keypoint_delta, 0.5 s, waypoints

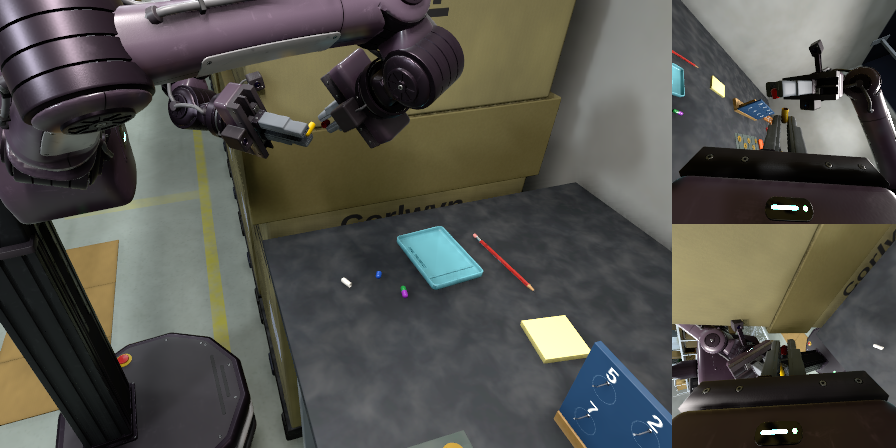R -8 273 615, -47 57 67, 60 77 -23, 9. L -52 283 590, 86 -3 -52, -24 -90 -36, 9. Camera 575, 0 60 80, 100 1 0

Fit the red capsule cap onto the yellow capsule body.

R491499495500492503494487506 L499500499501504502499496498
